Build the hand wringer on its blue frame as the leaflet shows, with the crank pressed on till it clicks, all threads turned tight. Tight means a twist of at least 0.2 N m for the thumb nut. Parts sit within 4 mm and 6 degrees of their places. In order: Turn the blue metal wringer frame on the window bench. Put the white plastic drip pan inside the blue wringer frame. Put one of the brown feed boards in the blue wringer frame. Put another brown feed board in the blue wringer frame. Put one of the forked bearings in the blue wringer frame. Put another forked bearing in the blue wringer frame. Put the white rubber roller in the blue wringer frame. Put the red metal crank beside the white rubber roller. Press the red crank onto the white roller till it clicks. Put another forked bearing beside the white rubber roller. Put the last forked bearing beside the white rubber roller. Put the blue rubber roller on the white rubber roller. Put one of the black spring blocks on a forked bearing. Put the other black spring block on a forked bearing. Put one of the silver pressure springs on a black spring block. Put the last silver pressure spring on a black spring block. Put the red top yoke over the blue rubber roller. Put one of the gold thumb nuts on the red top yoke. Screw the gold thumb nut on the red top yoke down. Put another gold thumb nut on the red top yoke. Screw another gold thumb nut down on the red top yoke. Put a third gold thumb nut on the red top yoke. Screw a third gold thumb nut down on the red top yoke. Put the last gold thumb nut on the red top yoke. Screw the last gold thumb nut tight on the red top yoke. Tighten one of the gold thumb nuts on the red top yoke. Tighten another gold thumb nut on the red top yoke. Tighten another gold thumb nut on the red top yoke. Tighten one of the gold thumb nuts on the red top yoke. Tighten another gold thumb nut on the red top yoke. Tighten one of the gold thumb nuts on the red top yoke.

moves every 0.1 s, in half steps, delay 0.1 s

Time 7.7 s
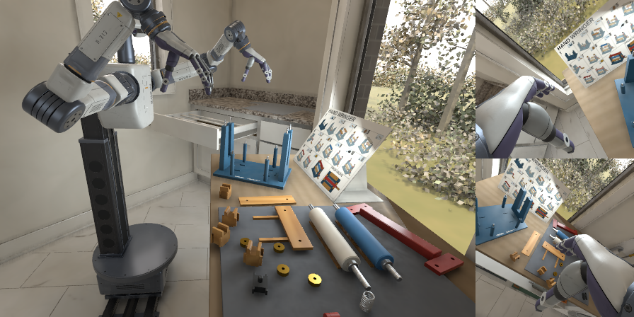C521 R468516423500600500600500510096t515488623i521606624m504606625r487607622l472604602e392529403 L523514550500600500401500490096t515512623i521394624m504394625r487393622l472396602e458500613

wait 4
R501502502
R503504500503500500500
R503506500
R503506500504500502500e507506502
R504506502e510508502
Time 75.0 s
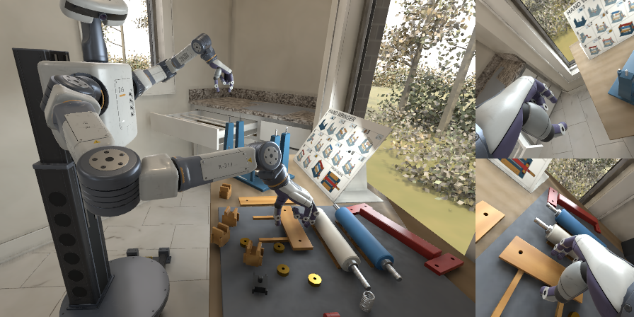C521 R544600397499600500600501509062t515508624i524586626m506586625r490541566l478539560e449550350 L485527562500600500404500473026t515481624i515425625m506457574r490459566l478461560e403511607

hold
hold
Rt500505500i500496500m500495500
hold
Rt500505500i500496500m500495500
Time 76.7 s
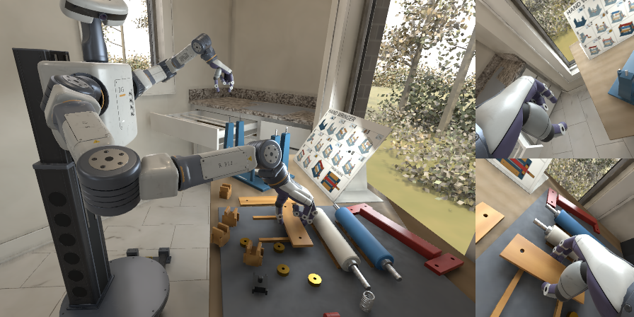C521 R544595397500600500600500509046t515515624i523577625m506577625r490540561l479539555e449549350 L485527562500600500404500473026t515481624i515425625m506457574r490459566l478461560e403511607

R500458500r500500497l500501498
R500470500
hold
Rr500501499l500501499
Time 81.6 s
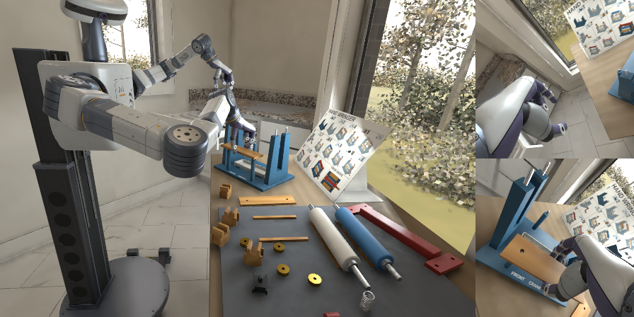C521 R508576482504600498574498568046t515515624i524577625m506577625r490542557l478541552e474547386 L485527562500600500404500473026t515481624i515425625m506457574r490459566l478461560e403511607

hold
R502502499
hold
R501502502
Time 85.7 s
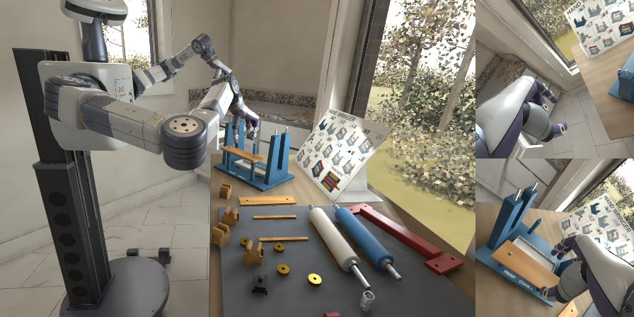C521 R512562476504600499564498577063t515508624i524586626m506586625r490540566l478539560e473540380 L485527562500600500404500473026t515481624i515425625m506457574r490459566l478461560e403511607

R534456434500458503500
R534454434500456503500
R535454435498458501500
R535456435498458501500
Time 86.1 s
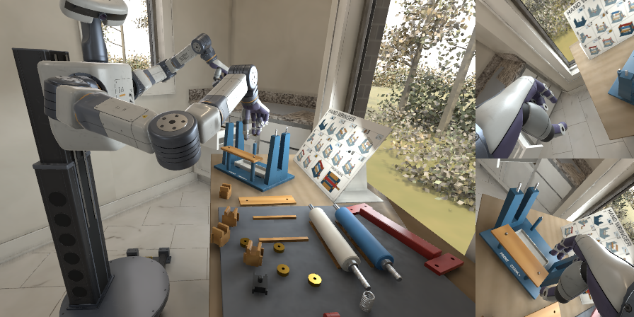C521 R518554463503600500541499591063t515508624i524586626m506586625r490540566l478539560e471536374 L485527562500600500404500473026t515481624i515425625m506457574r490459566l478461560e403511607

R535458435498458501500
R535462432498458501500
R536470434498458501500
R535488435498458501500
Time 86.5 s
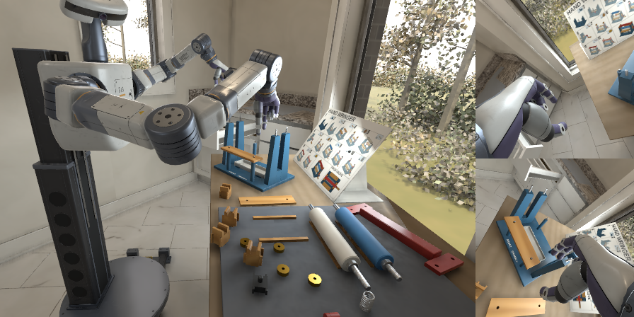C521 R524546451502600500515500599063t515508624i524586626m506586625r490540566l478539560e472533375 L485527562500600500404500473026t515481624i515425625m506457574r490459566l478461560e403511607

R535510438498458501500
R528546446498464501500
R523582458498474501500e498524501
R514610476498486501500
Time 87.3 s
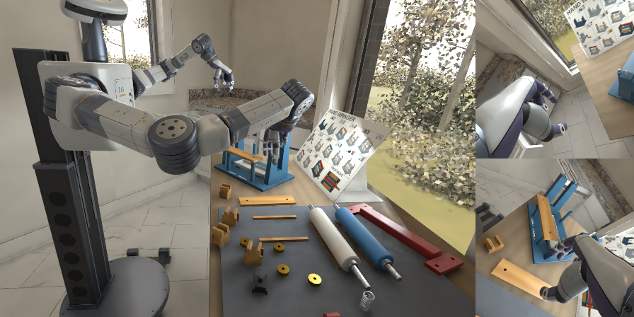C521 R531572437500600500485500599063t515508624i524586626m506586625r490540566l478539560e470544375 L485527562500600500404500473026t515481624i515425625m506457574r490459566l478461560e403511607

R500606500e486544499
R500582500e490530500
R500558500e493520501
R498530501
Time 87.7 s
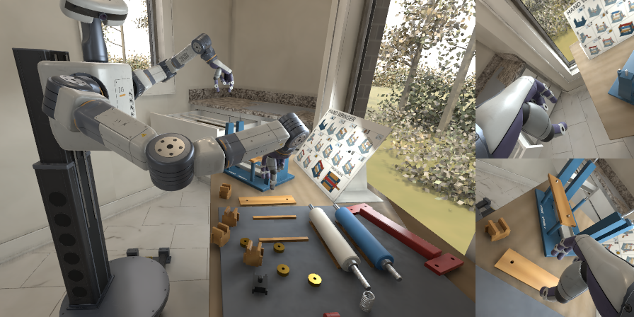C521 R531590437500600500485500599063t515508624i524586626m506586625r490540566l478539560e468551375 L485527562500600500404500473026t515481624i515425625m506457574r490459566l478461560e403510607

R498512501
hold
hold
R502522499
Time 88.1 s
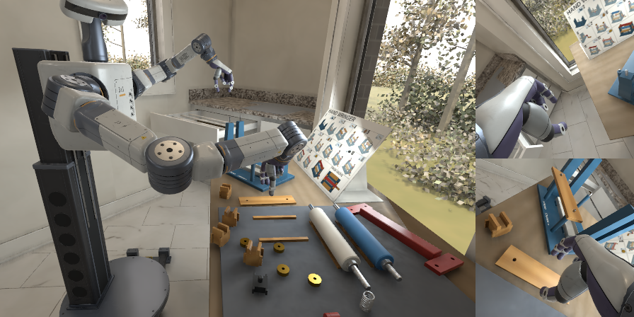C521 R531593437500600500485500599063t515508624i524586626m506586625r490540566l478539560e468552375 L485527562500600500404500473026t515481624i515425625m506457574r490459566l478461560e403511607

R502546499
R500562500
R501554502500502500500
R500534500
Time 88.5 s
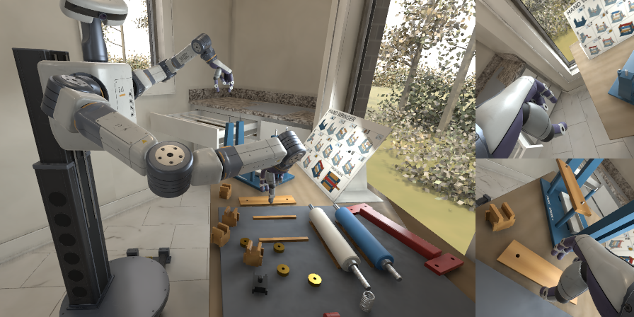C521 R531602437500600500485500599063t515508624i524586626m506586625r490540566l478539560e467556377 L485527562500600500404500473026t515481624i515425625m506457574r490459566l478461560e403511607

R500514500
hold
hold
Rt500498500
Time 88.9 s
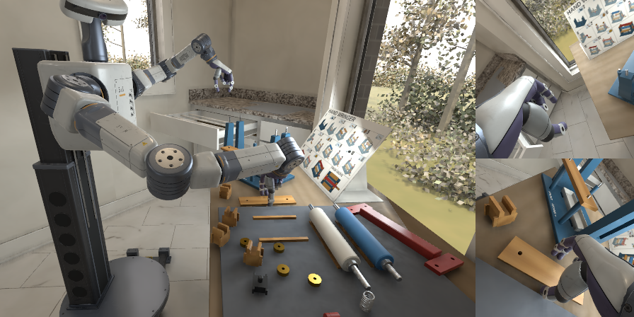C521 R531604437500600500486500599062t515509624i524586626m506586625r490540566l478539560e467557377 L485527562500600500404500473026t515481624i515425625m506457574r490459566l478461560e403511607

Rt500505500i500496500m500495500
hold
Ri500495500m500495500
Rt500504500i500495500m500495500
Rt500504500i500495500m500495500
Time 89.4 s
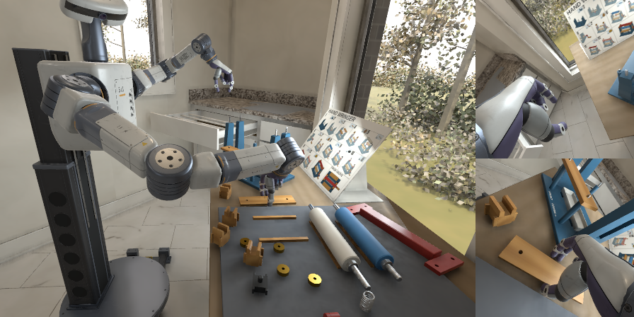C521 R531604437500600500486500599051t515514624i524580626m506580625r490540566l478539560e467557377 L485527562500600500404500473026t515481624i515425625m506457574r490459566l478461560e403511607

Ri500495500m500495500
Rt500499500i500494500m500495500
Rt500502500i500499500m500499500
Rt500508499i499498499m500498499r500500498l501500498
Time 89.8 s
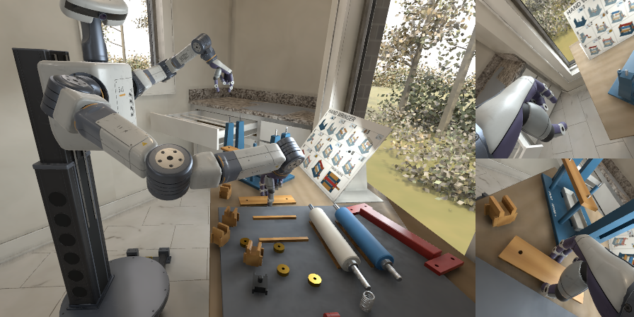C521 R531604437500600500486500599048t515513625i524576626m506576626r490540566l478539560e467557377 L485527562500600500404500473026t515481624i515425625m506457574r490459566l478461560e403511607

Rt500510499r500500497
R500494500i500497499m500497499l501500497
R500480500i500496500m500496499r500500497
R500466500t501507499r500500497l500500498
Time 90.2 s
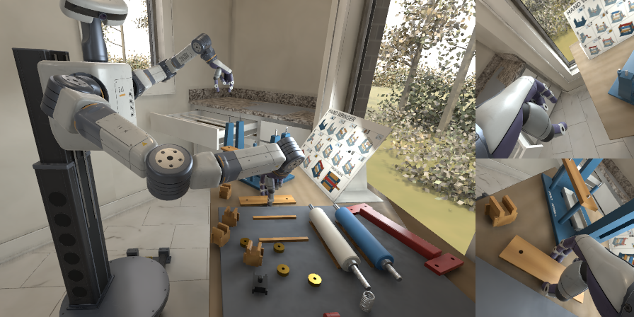C521 R531603437500600500486500599046t515516624i524577625m506577625r490540563l479539557e467556377 L485527562500600500404500473026t515481624i515425625m506457574r490459566l478461560e403511607

R500454500l500500498
R500452500r500500497l500501498
R500456500
R500472500r500501498l500501498
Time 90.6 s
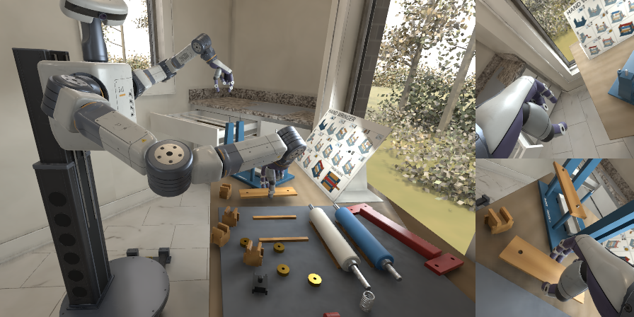C521 R531594437500600500486500599046t515516624i524577626m506577625r490540560l479540554e468553376 L485527562500600500404500473026t515481624i515425625m506457574r490459566l478461560e403511607

R500486500
hold
Rr500501499l500501499
hold
R500496500
R500474500
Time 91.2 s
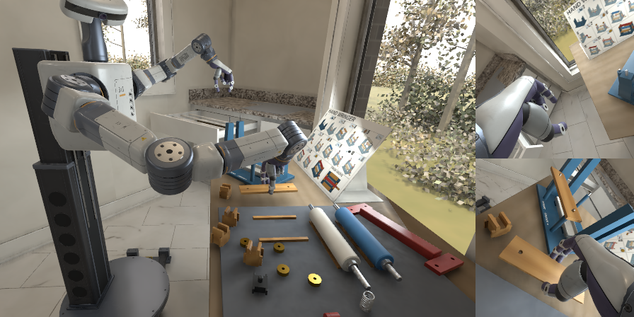C521 R531593437500600500486500599046t515516624i524577626m506577625r490542558l478542552e468552376 L485527562500600500404500473026t515481624i515425625m506457574r490459566l478461560e403511607

R500446500e509472495
R500412500e513456494
R500390500e516446497
R500376500
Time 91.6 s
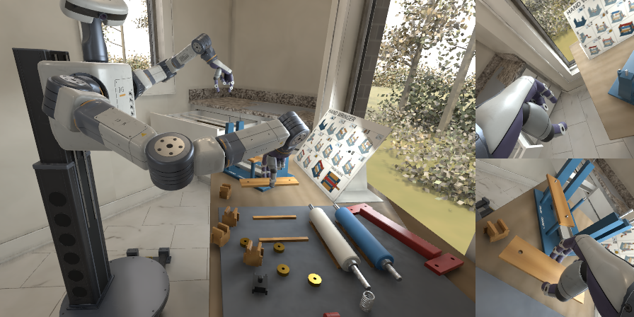C521 R531581437500600500486500599046t515516624i524577626m506577625r490542558l478542552e470546375 L485527562500600500404500473026t515481624i515425625m506457574r490459566l478461560e403511607

R500372500
R499374506
R500374513498504501500
R502382534498512501500
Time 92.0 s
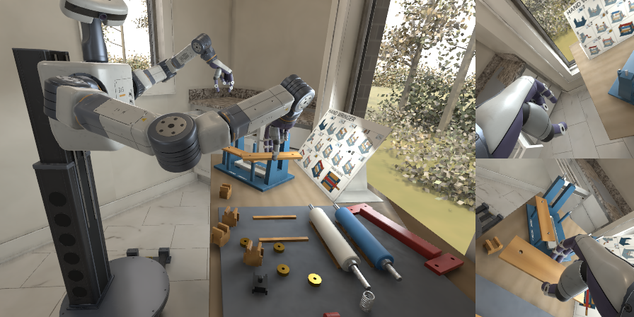C521 R531558438500600500486500599046t515516624i524577626m506577625r490542558l478542552e473535377 L485527562500600500404500473026t515481624i515425625m506457574r490459566l478461560e403511607

R504394556498522501500e517438533
R506420583500532500500
R507444600500540500500
R509472612500544500500
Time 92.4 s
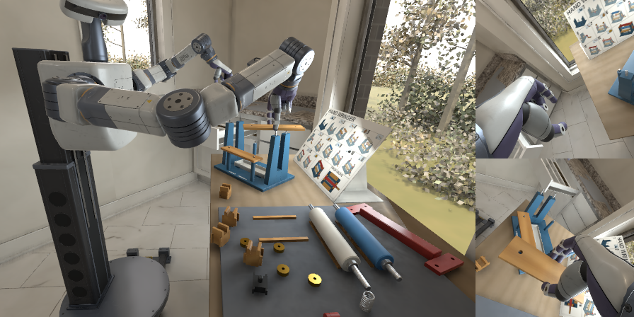C521 R532539449500600499502501600046t515516624i524577626m506577625r490542558l478542552e476525385 L485527562500600500404500473026t515481624i515425625m506457574r490459566l478461560e403510607

R509488612500544500500
R509500612501544502500
R509500612503544500500
R509500612502544499500e512478565
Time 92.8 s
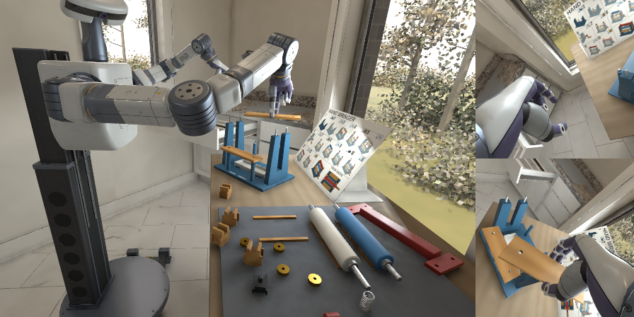C521 R534537470498600499530501595046t515516624i524577626m506577625r490542558l478542552e479523396 L485527562500600500404500473026t515481624i515425625m506457574r490459566l478461560e403510607

R509500612502544499500e510474572
R509502612500544500500e505474579
R509508612500544500500e503478588
R508532605500542500500e501488587
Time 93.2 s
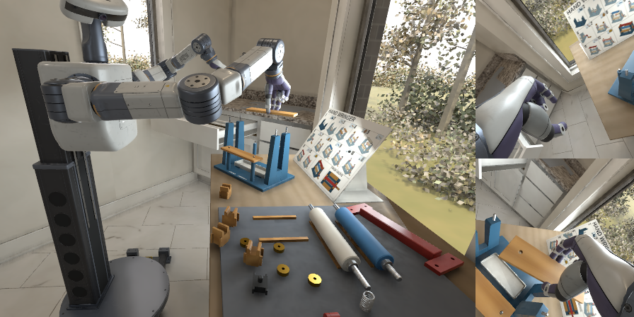C521 R536537491499600500556501583046t515516624i524577626m506577625r490542558l478542552e481518411 L485527562500600500404500473026t515481624i515425625m506457574r490459566l478461560e403511607

R507562593500538500500
R505592563500526500500
R504612533502514499500
R502620509
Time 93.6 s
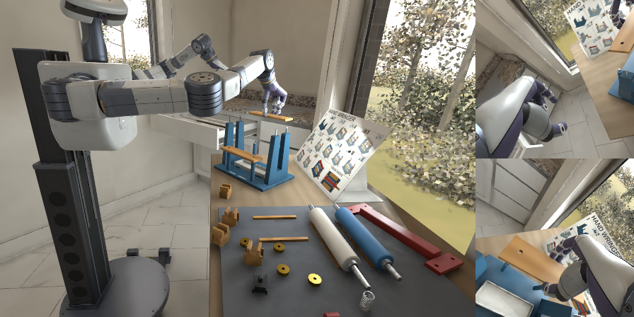C521 R537549507498600500573501569046t515516624i524577626m506577625r490542558l478542552e480523421 L485527563500600500404500473026t515481624i515425625m506457574r490459566l478461560e403511607

R500616500
R499590498500500500500
R498566501e498530494
R498534501
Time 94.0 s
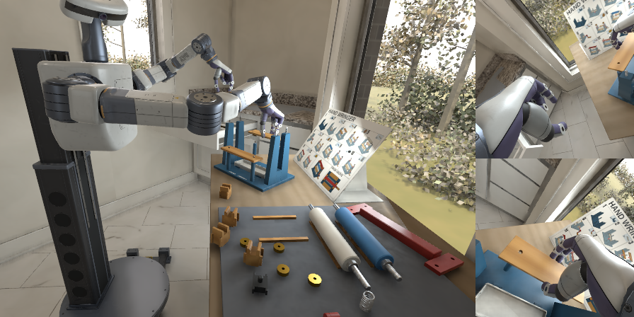C521 R537569508499600501573501568046t515516624i524577626m506577625r490542558l478542552e480533419 L485527562500600500404500473026t515481624i515425625m506457574r490459566l478461560e403511607

R500514500
hold
hold
hold
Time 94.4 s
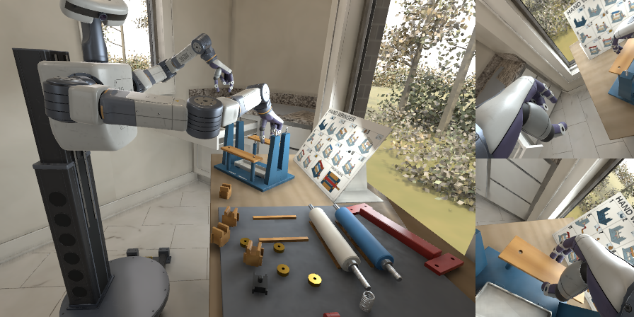C521 R537572508499600500573501568046t515516624i524577626m506577625r490542558l478542552e480534419 L485527562500600500404500473026t515481624i515425625m506457574r490459566l478461560e403511607

R500502500503500500500
R502504499
R500508497
R500508500
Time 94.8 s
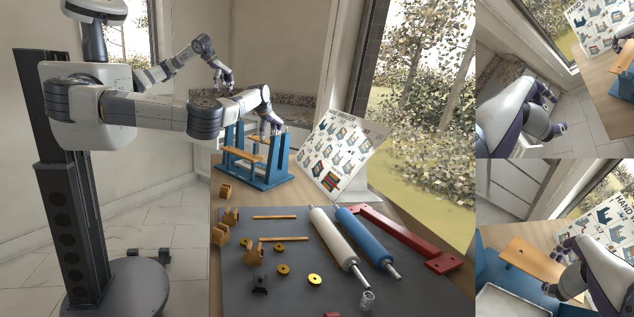C521 R537573508499600502573500568046t515516624i524577626m506577625r490542558l478542552e480534418 L485527562500600500404500473026t515481624i515425625m506457574r490459566l478461560e403511607

R500510500
R501508502
R500504500
R498502501
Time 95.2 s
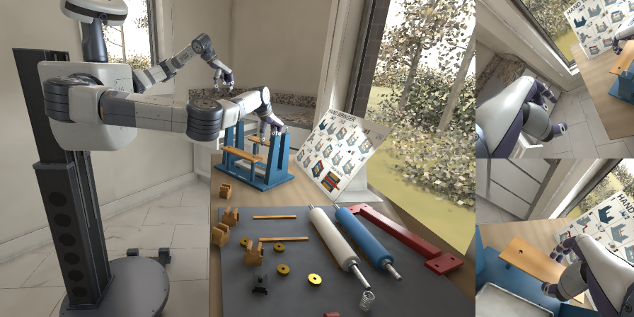C521 R537574508499600502573500568046t515516624i524577626m506577625r490542558l478542552e480535418 L485527562500600500404500473026t515481624i515425625m506457574r490459566l478461560e403511607

R497500500
R497502497
R500502497
hold
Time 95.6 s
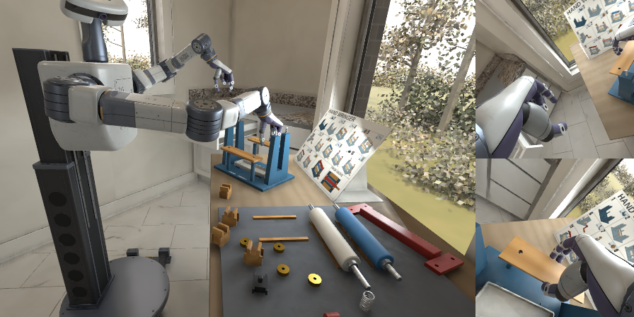C521 R537575507499600502573500568046t515516624i524577626m506577625r490542558l478542552e480536418 L485527562500600500404500473026t515481624i515425625m506457574r490459566l478461560e403511607

R503502500
R501502502
hold
R498500501
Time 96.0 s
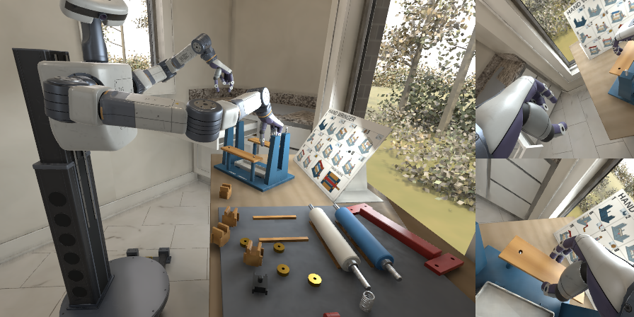C521 R537575508499600502573500568046t516516624i524577626m506577625r490542558l478542552e480536418 L485527562500600500404500473026t515481624i515425625m506457574r490459566l478461560e403511607

hold
hold
hold
R500508500
R502516499
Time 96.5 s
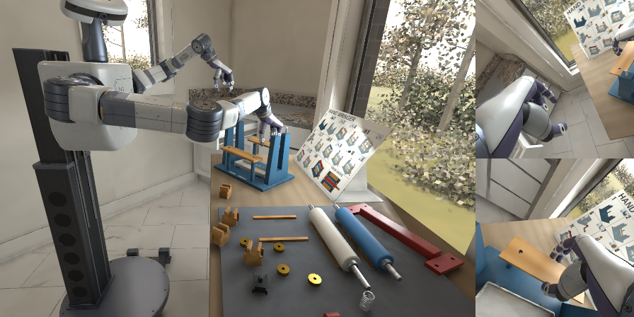C521 R537575508499600502573500568046t516516624i524577626m506577625r490542558l478542552e480536418 L485527562500600500404500473026t515481624i515425625m506457574r490459566l478461560e403511607

R502516499
hold
hold
hold
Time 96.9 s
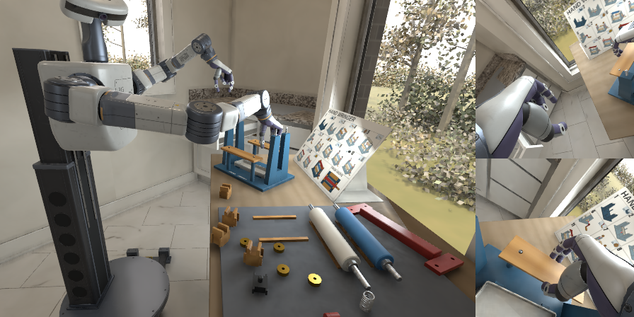C521 R537577508499600502573500568046t516516624i524577626m506577625r490542558l478542552e480537418 L485527562500600500404500473026t515481624i515425625m506457574r490459566l478461560e403511607

Rt499506500i500497500m500498500
Rt500502500i500499500m500499500
Rt500499500i500501500m500501500
Rt500497500i500503500m500503500
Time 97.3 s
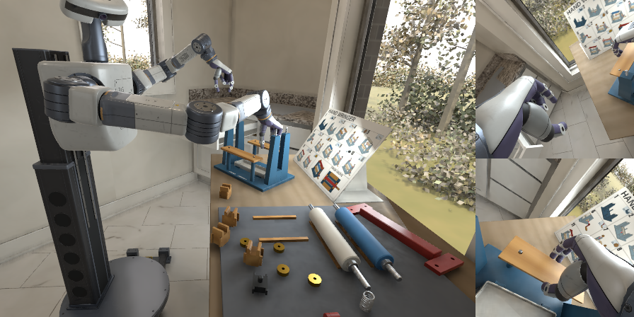C521 R537577508499600502573500568047t515515624i524577626m506577625r490542558l478542552e480537418 L485527562500600500404500473026t515481624i515425625m506457574r490459566l478461560e403511607

Rt500495500i500505500m500505500
Rt500493500i500508500m500507500r500500502l500499501
Rt500495500l501498505
Rr500499506l500499504
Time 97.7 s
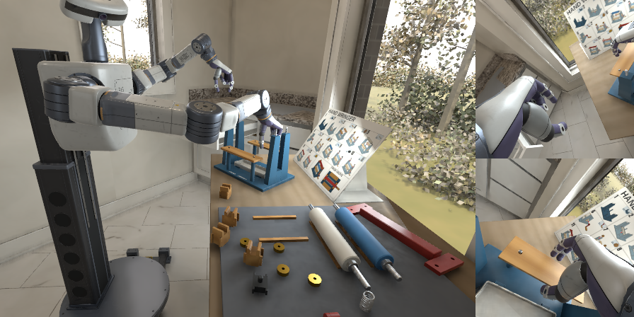C521 R537577508499600502573500568061t515509624i524585626m507584625r490542559l478540554e480537418 L485527562500600500404500473026t515481624i515425625m506457574r490459566l478461560e403511607

Rl500500503
Rm500501500r500499505l500500502
Rr500500502
Rr500500502
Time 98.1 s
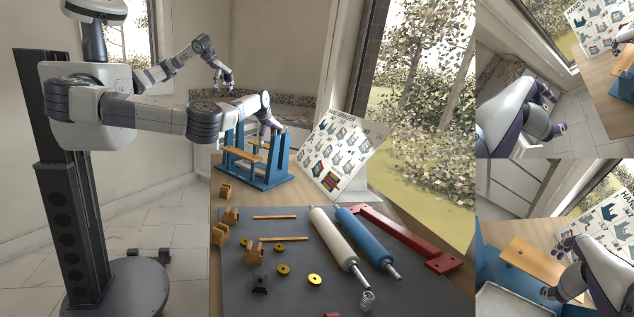C521 R537577508499600502573500568063t515508624i524586626m507586625r490540565l478540558e480537418 L485527562500600500404500473026t515481624i515425625m506457574r490459566l478461560e403511607

R500498500l500500501
R500488500
R500474500
R498456501
R498446501l501499501
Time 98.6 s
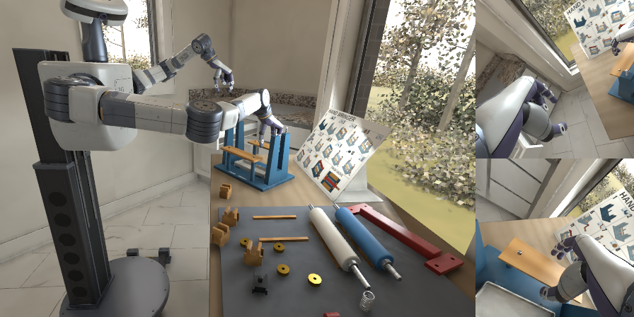C521 R537575507499600502573500568063t515508624i524586626m507586625r490540566l478540559e480535418 L485527562500600500404500473026t515481624i515425625m506457574r490459566l478461560e403511607

R500448500
R500460500
R500476500
R500490500
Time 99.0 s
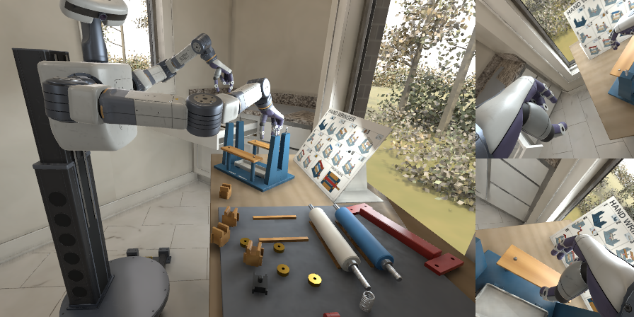C521 R537566508499600502573500568063t515508624i524586626m507586625r490540566l479539559e480531419 L485527562500600500404500473026t515481624i515425625m506457574r490459566l478461560e403511607

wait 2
Ri500501500
Rt500495501i499506501m499503501r500499505l500500501
Rt500488500i498513500m499510500r499500523l501497513
Rt500483499i497516499m498516500r497527550l499509538
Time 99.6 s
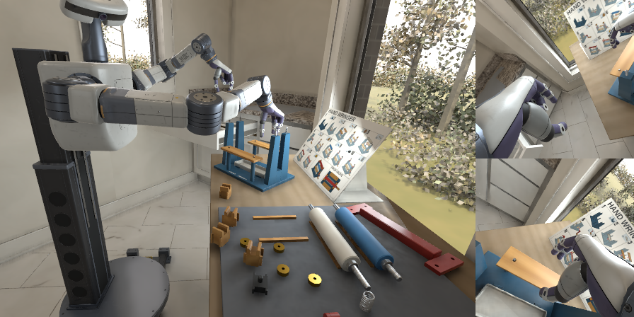C521 R537565508499600502573500568074t515502625i523593626m506590626r490538574l479538563e480531419 L485527562500600500404500473026t515481624i515425625m506457574r490459566l478461560e403511607

Rt500486498i498513498m498516500r497555550l495542546
Rm499511499r498564528l491562529
Rt500497499r500537506l492553505
Rr500518498l498527494
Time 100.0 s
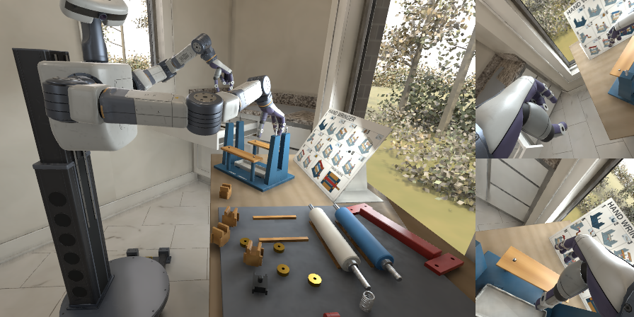C521 R537565508499600502573500568096t515489623i521605625m504606625r487600623l471594607e480531419 L485527562500600500404500473026t515481624i515425625m506457574r490459566l478461560e403511607

Rl501510495
Rr500505499l501504497
hold
hold
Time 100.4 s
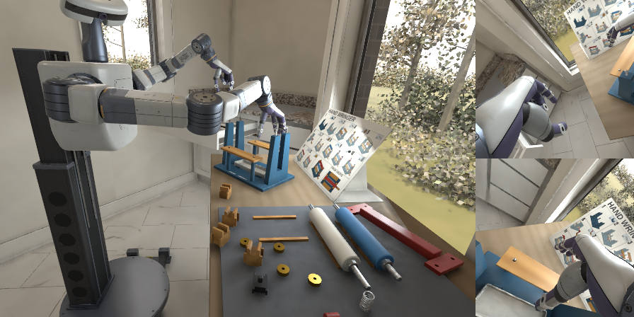C521 R537565508499600502573500568096t515488623i521605625m504606625r487607622l472601604e480531419 L485527562500600500404500473026t515481624i515425625m506457574r490459566l478461560e403511607

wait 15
R500472500t500510502i500494501m500493501r500494500l500494503
R500442497t500517502i500488501m500487501r500488500l500489505e501464502
R497406490503502500500t500515501m500487500r500489500l500489504e502446493 Le497496500
R491394474503506500500t500510500i500493499m500489500r500489500l500489502
R481400446508514501500t500509500i500493499m500488500r500489500l500488500
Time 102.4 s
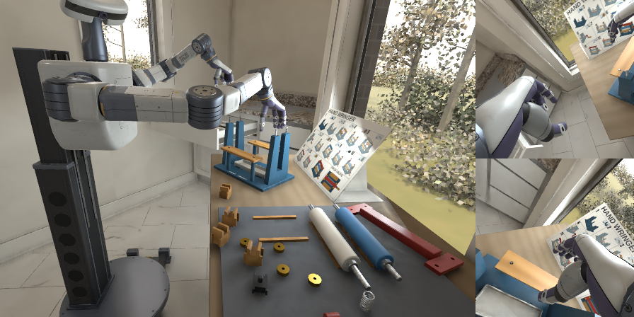C521 R537553507499600503574499567074t515504625i521592626m504593625r487595622l473589609e481523418 L485527562500600500404500473026t515481624i515425625m506457574r490459566l478461560e403510607

R474420418511522501500t500512500i500490500m500488500r500489500
R468456392515528503500t500511500i500490500m500488500r500489500l500497499
R462484381518532503500i500489500m500495500r500490500l500499500e484514363
R459508378518532503500t500502500i500496500m500495500r500495500
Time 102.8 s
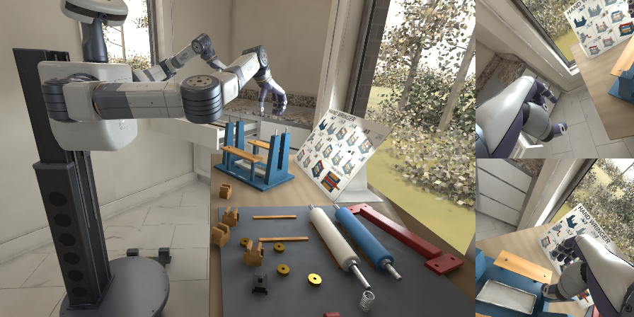C521 R532540491499599511583495556049t515516625i521581626m504579626r487581622l473579609e480522397 L485527562500600499404500473026t515481624i515425625m506457574r490459566l478461560e403510607

R459516378518534503500t500498500m500499500r500497500
R459522378518532503500t500504499i500498499m500497499l500499500
R459520378518534503500t500500499i500499500m499500500
R458520377518532503500t500504500i500497500m500499500
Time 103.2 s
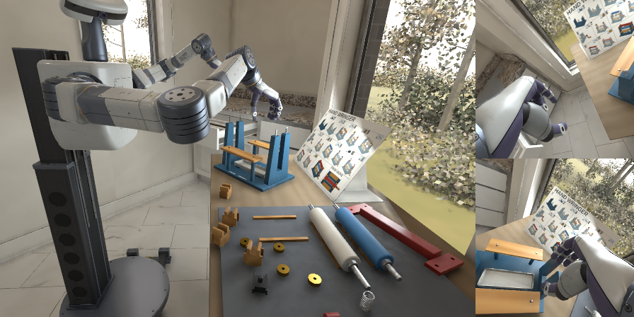C521 R524542469502597523593490535043t515518624i521577625m504576625r487577622l473578609e471528373 L485527562500600499404500473026t515481624i515425625m506457574r490459566l478461560e402510607

R458520377518532503500t500499500i500499500e423524387
R459522378518532503500m500499500e411520389 Le504506499
R459522378518534503500e402514394
R459522381518532503500e393510401
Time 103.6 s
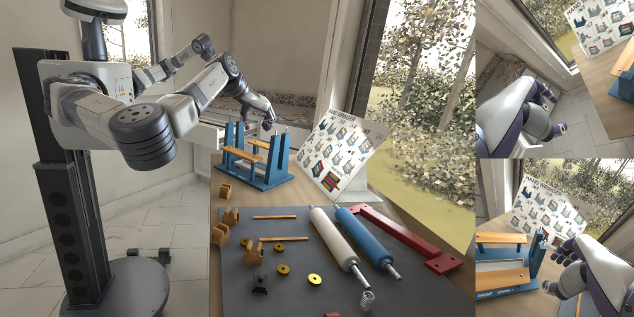C521 R517546446507594534598488513042t515518624i521575625m504575625r487577622l472578609e455533351 L485527562500600499404500473026t515481624i515425625m506457574r490459566l478461560e403511607

R459518381518532503500
R458518379518532503500
R456520381518532503500
R458520379520532502500
